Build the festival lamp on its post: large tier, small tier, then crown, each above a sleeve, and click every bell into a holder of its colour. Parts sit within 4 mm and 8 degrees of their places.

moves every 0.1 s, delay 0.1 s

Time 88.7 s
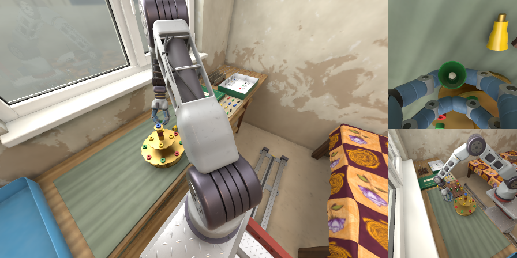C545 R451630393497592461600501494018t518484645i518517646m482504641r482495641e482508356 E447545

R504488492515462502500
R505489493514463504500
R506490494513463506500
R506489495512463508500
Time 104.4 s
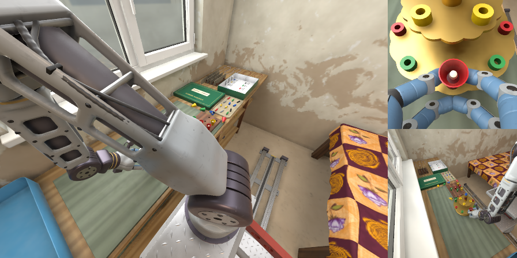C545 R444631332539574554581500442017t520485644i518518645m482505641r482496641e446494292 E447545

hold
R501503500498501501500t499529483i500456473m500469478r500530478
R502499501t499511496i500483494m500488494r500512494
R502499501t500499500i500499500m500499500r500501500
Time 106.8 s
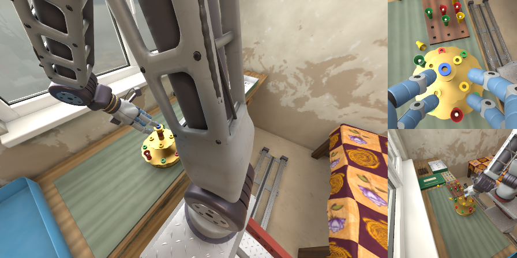C545 R459585350541585533563500422037t518473647i518527646m482526646r482474646e494469292 E447545

R541501548496514506500
R540515546497514507500
R538527543497513507500
R535537540497513506500
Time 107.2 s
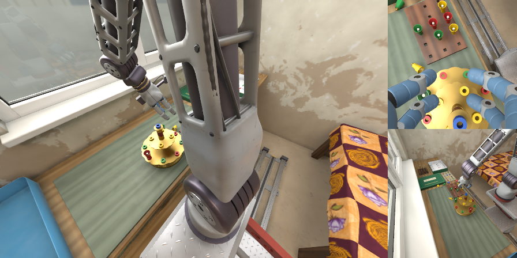C545 R476589369538591519547499412037t518473647i518527646m482526646r482474646e497470302 E447545

R532544537498513507500
R529549534498513507500
R528550531498512507500
R526551530499511506500
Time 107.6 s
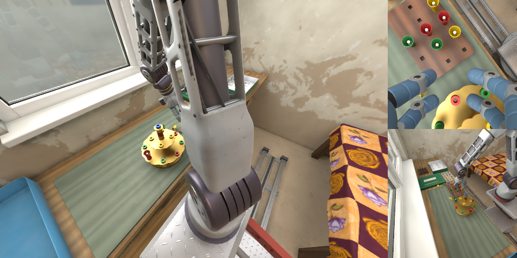C545 R488608383531595509530499405037t518473647i518527646m482526646r482474646e495477322 E447545

R526549529500510506500
R525548528500509505500
R521540523500507504500
R514529516500505503500
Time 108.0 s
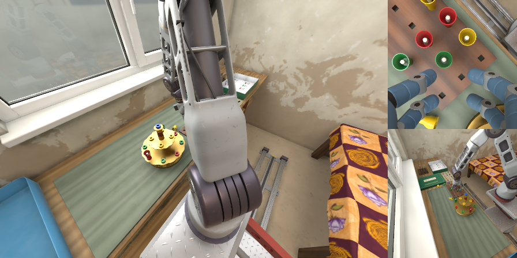C545 R498627394525597504517500401037t518473647i518527646m482526646r482474646e497488341 E447545

R508516509
hold
R501501501
hold
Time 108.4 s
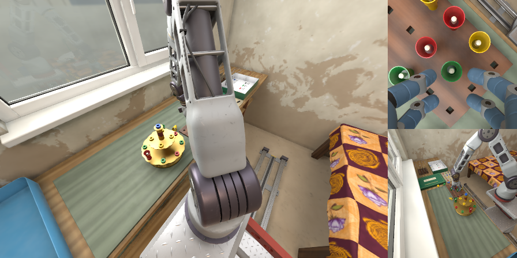C545 R500631397524597504515500401037t518473647i518527646m482526646r482474646e498491345 E447545

hold
R500504500
R500509500
R501516500
R501520501500501500500t500502500i500499500m500499500r500501500
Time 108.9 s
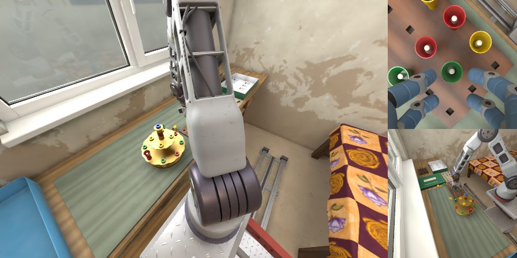C545 R500634397524597504515500401037t518473647i518527646m482526646r482474646e498493347 E447545

R501518501t500505500i500495500m500495500r500504500
R501512501t500509500i500492500m500492500r500508500
R501506499t500510500i500489500m500489500r500511500
Rt500505500i500495500m500496500r500504500
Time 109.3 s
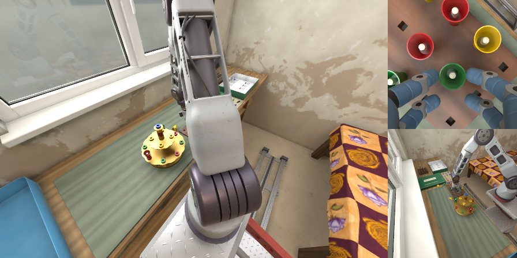C545 R500640397524597504514500401029t518478647i518523646m482522646r482477646e497497350 E447545

Rt500500499i500501500m500495500r500504500
Rt500509497i500488496m500490497r500509497
Rt500524489i500466483m500469484r500531484
Rt500536478i500450466m500456467r500545467
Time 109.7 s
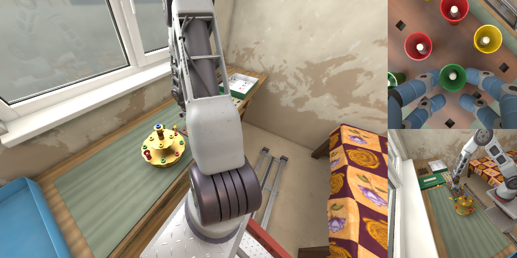C545 R500640397524597504514500401023t518482646i518521647m482515646r482485646e497497351 E447545

Rt500538475i500448460m500461467r500540467
Rt500536478i500451465m500466474r500534474
Rt500533480i500452468m500468477r500532477
Rt500532482i500453470m500469479r500531479
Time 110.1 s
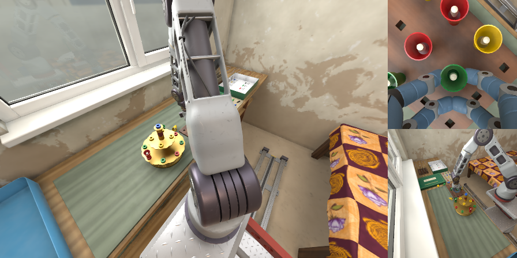C545 R501640397524597504514500401019t518485645i518519646m482505641r482495641e497497351 E447545

R500498500t500535479i500450464m500466474r500534474
R500491500t500538476i500447459m500463469r500537470
R498482500t500538475i500446458m500462468r500538469
R491469499500498500500
R481459498500497500500
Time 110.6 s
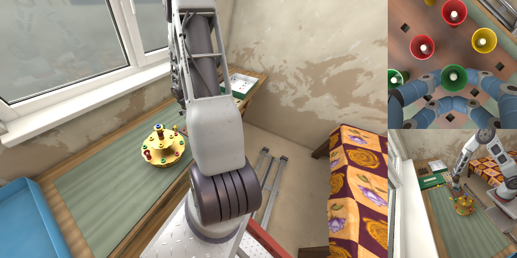C545 R499634397524597504515500401018t518485645i518519646m482504641r482496641e497493346 E447545

R468455497500496500500
R457459496499496500500
R449464495499496500500
R446468493500495500500
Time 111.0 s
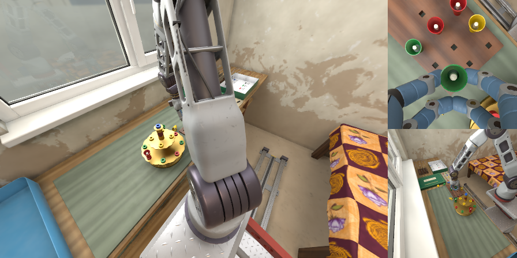C545 R483616395524597505521500402018t518485645i518519646m482504641r482496641e493485334 E447545

R444474489500495500500
R444479484500494500500
R445485477499494500500
R447490469499495501500
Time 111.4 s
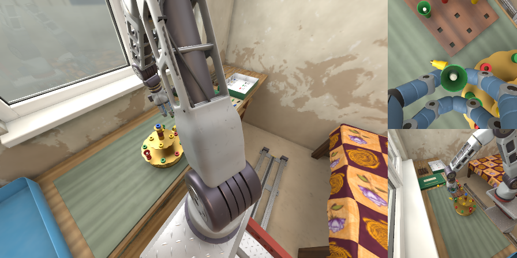C545 R460607388524597507529500404018t518485645i518519646m482504641r482496641e484483326 E447545

R449497463500495501500
R452502458500495500500
R456507455500495500500
R460509453499495500500
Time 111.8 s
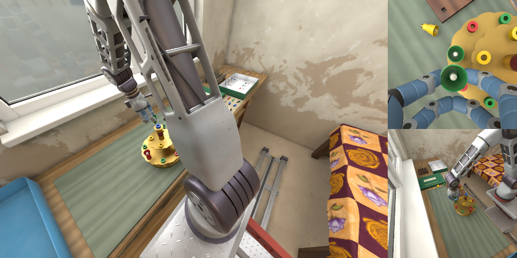C545 R443607374523597509535500406018t518485645i518519646m482504641r482496641e478482320 E447545

R465511454499496501500
R469512457499497501500
R477510467500498501500
R485507478500498500500
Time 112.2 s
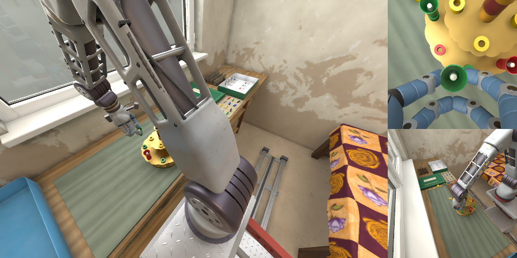C545 R429611355522597509540500408018t518485645i518519646m482504641r482496641e470483312 E447545

R493503490
hold
hold
Ri500446457
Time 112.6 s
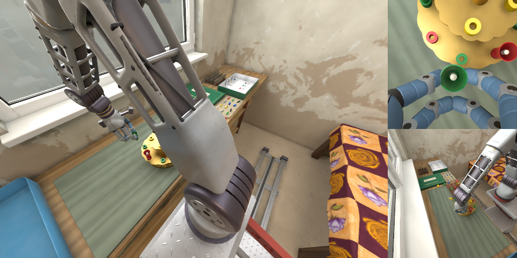C545 R426613352522597510541500409018t518485645i518519646m482504641r482496641e467484310 E447545

R501500500
R504505499
R508509498499500500500
R512512497
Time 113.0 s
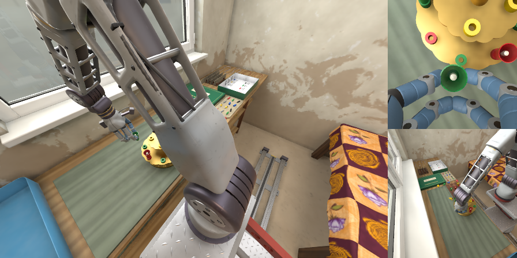C545 R428614351522597509541499409018t518485645i518519646m482504641r482496641e467484310 E447545

R514512496
R513512496
R509512497
R504511499
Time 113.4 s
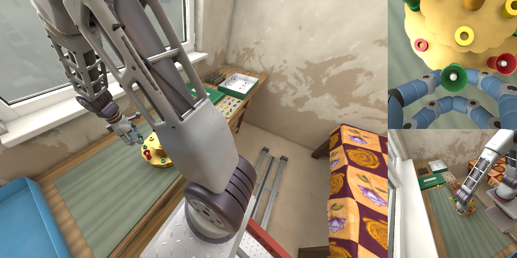C545 R432619350522597509541499409018t518485645i518519646m482504641r482496641e467484311 E447545

R502510500
R500510500
R500510500
R500507500
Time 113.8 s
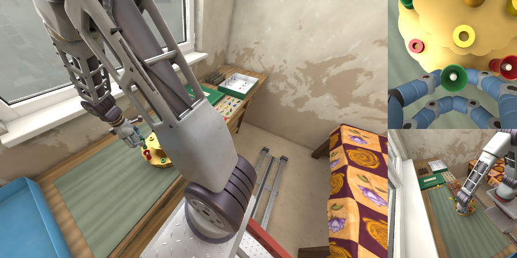C545 R433624350522597509541499409018t518485645i518519646m482504641r482496641e465486313 E447545

hold
R500501500
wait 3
R500504500
R500509500
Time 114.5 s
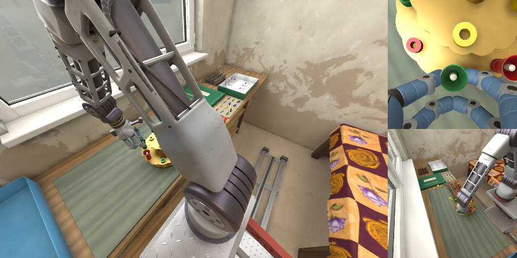C545 R433624350522597509541499409018t518485645i518519646m482504641r482496641e464487313 E447545

R500511500
R500510500
R501511500
R501511499t500539474i500447460r500538468
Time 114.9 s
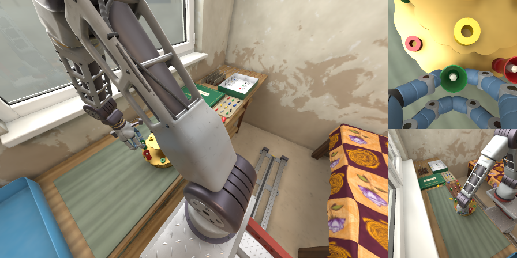C545 R432627350523597509541499409018t518485645i518519645m482504641r482496641e462488314 E447545

R501511499
hold
hold
R502512500
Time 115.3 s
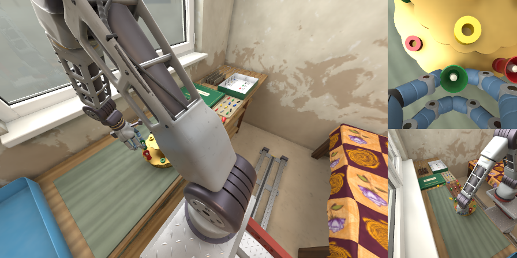C545 R432627350524597510541499409018t518485645i518519645m482505641r482496641e462488314 E447545

R502513500
hold
hold
R502505500t500530483i500456474m500469478r500531478
R502500500t500511495i500482494m500488494r500512494
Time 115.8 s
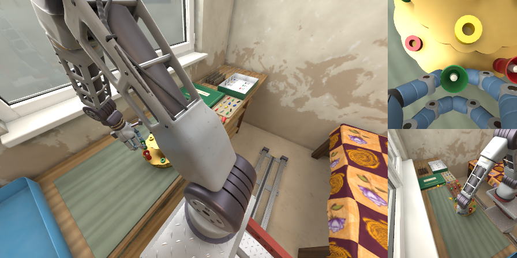C545 R432627350524597510541499409018t518485645i518519645m482505641r482496641e462488314 E447545

R501500500t500499500i500499500m500499500r500501500
R501501500i500499500m500501500r500500499
Ri500499500r500500499
Rt500500499i500499500m500500499r500500499
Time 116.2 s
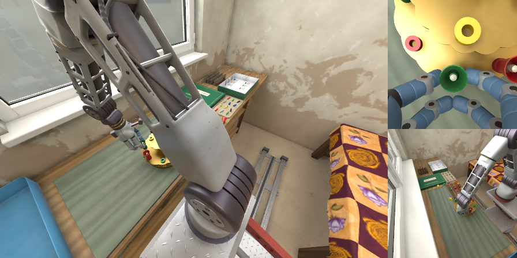C545 R433627350523597509541499409022t518483645i518521646m482507643r482493642e462488314 E447545

Rt500498500i500502500m500501500r500498500
Rt500493500i500506500m500510502r500490502
Rt500490501i500509500m500515503r500485503
Rt500492501i500506500m500516503r500485503
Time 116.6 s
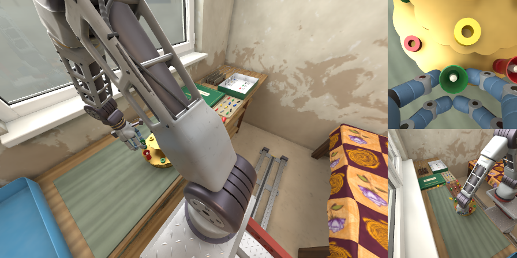C545 R433627350522597509541499409030t518479645i518524646m482511643r482489643e463488314 E447545

Rt500497501i500502500m500511502r500489503
R500498500i500499501m500507502r500493502
R500491500i500498500
R500482500
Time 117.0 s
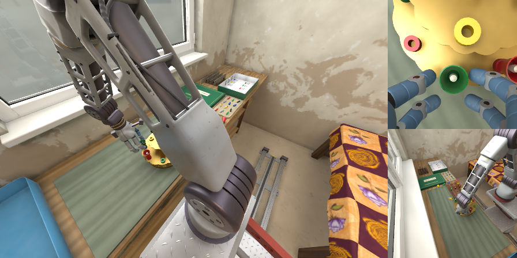C545 R433626350522597509541499409039t518473646i518528647m482525646r482475646e463487314 E447545

R500467501500501501500i500499500
R501455504501503503500
R506451516504510507500
R511458531506518511500
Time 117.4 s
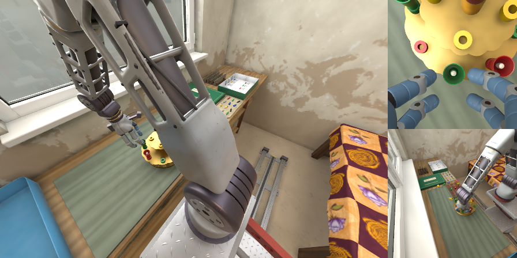C545 R433612351520598510538501408037t518474646i518527647m482526647r482474646e474479308 E447545

R517470545507524513500
R520481552506527512500
R521490555505528511500
R522495555505528511500
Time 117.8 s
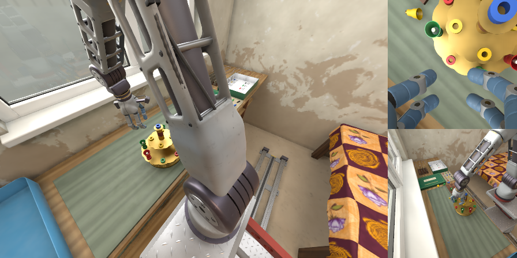C545 R440600370507599513504513401037t518474646i518527647m482526647r482474646e485476312 E447545

R526500552505528510500
R531504550504529510500
R536510546503530509500
R539514542502530508500
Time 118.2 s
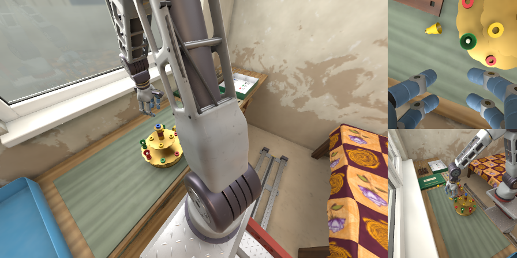C545 R451601391498598517462515409037t518474646i518527647m482526647r482474646e491478321 E447545

R541519537501529507500
R544522534501529507500
R547525530501529507500
R548527526500529506500
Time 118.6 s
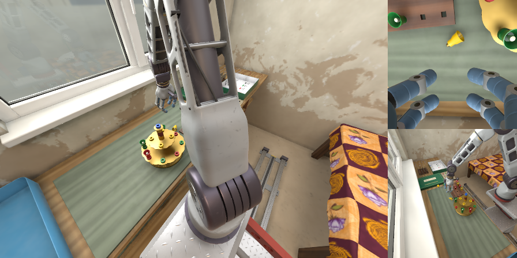C545 R468609407495598520427510433037t518474646i518527647m482526647r482474646e496483332 E447545

R549529523500528505500
R549531521500526505500
R548530519500524504500
R544528517499521503500
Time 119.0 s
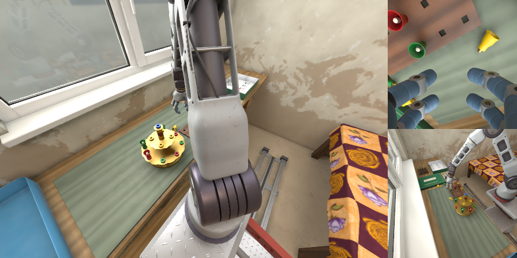C545 R488621416495598521406503466037t518474646i518527647m482526647r482474646e504489344 E447545

R534522512499516502500
R523514508500510501500
R510506504
R503502502500501500500
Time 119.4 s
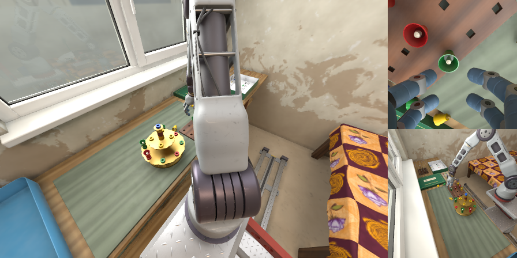C545 R500629421497598521401500485037t518474646i518527647m482526647r482474646e509494350 E447545

hold
R500500500
R500501499
R500505499
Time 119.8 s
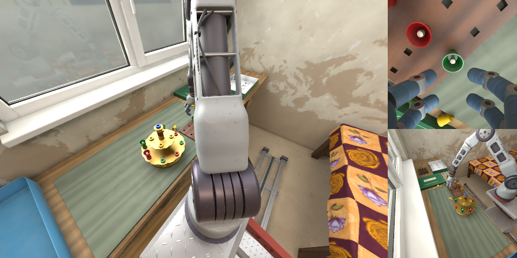C545 R500629421497598521401500485037t518474646i518527647m482526647r482474646e509494350 E447545

R499510499
R499517499
R499521499t500501500i500498500m500498500r500501500
R500519499t500505500i500495500m500494500r500505500
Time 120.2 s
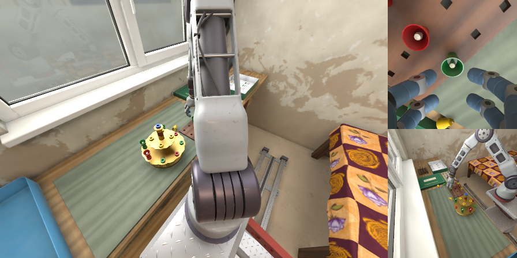C545 R500634421497598520401500485037t518474646i518527647m482526647r482474646e508497353 E447545

R500512499t500508500i500491500m500491500r500508500
R500506499t500510500i500489500m500495500r500510500
Rt500504500i500495500m500494500r500504500
Rt500499500i500500499m500495500r500505500
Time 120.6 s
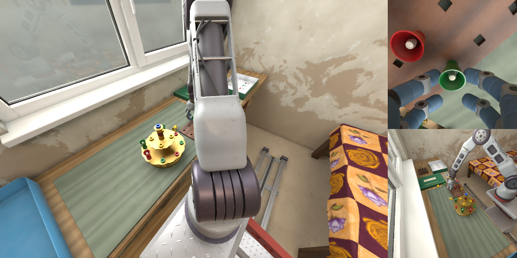C545 R500639421497598521401500485023t518481647i518519647m482519647r482482646e508499355 E447545

Rt500508497i500487495m500488496r500510496
Rt500525488i500465481m500468482r500532483
Rt500538478i500450465m500455465r500545466
Rt500540473i500448459m500460465r500540466
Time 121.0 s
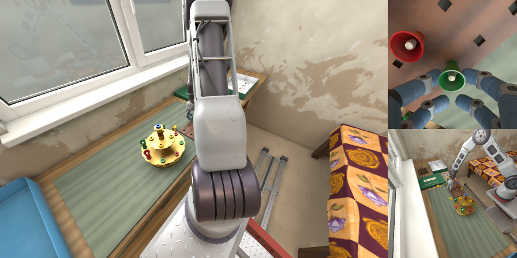C545 R500639421497598521401500485020t518482646i518518646m482506643r482493642e508499355 E447545

Rt501539475i500448461m500462469r500537470
Rt501537476i500449462m500464471r500536472
Rt501536477
R500499500t500537476i500448460m500463470r500537470
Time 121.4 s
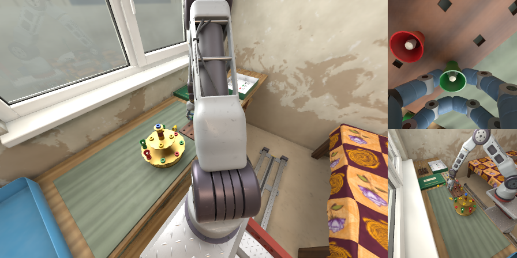C545 R500639421497598521401500485018t519484645i518518646m482504641r482495641e508499355 E447545

R500493500500501500500
R500485500500504501500t499538475i500447459m500462469r500538469
R501478497500515503500
R502475493499526505500
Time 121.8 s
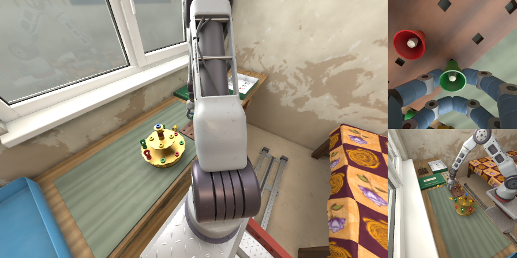C545 R500636421497598521401499487018t519484645i518518646m482504641r482495641e508497353 E447545

R500472486497533507500
R498473480496536507500
R496476474494537507500
R495479471494537506500
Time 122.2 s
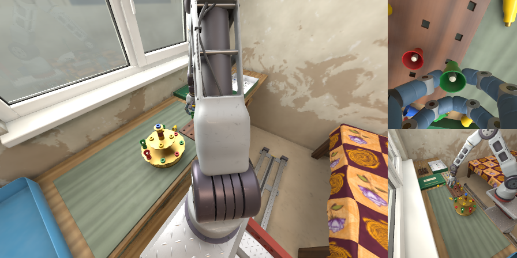C545 R500624414497598518407490536018t518484645i518518646m482504641r482495641e509488342 E447545

R494481468493536505500
R493483466493536504500
R492485464492537504500
R491486463492537503500
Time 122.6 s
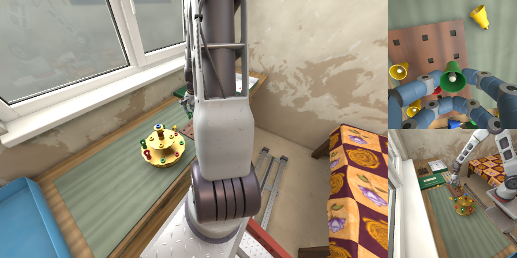C545 R498617402497599512433490573018t518484645i518518646m482504641r482495641e508482335 E447545

R490486462492537502500
R489486461492537501500
R487485459492537500500
R486485458493537499500
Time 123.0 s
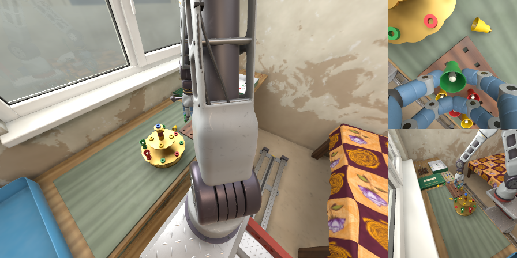C545 R494610384498600501485499599018t518484645i518518646m482504641r482495641e507475322 E447545

R485484456493537497500
R484483455494536497500
R483482454494535496500
R482481452495533496500
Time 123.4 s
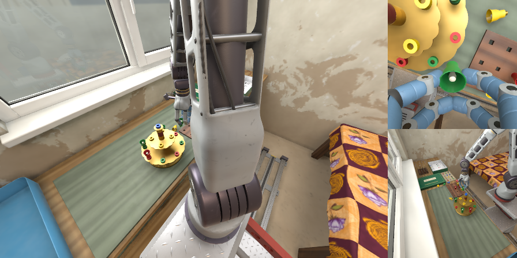C545 R488605368500600494530506595018t518484645i518518646m482504641r482495641e507471312 E447545

R480481450496531495500
R479480448498529495500
R477481446498525494500
R475485445498520494500
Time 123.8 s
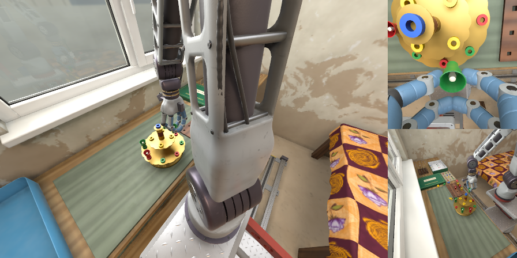C545 R480596345503599489571506570018t518484645i518518646m482504641r482495641e510466291 E447545

R473499449497514493500
R473514456495509492500
R478532477
R486542497498501498500
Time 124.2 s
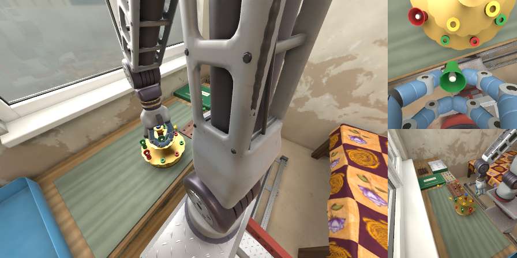C545 R471595327510598485583501556018t518484645i518518646m482504641r482495641e508466287 E447545

R493538509499500500500
R497526509
R499512506
hold
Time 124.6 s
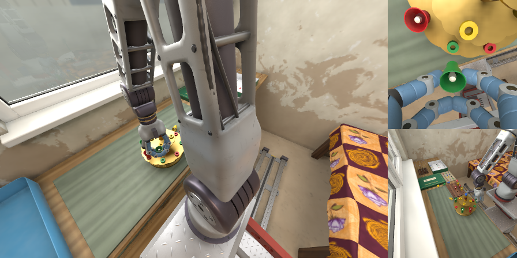C545 R467610327512598482583500556018t518484645i518518646m482504641r482495641e496470300 E447545

hold
hold
R500508501
R499515502
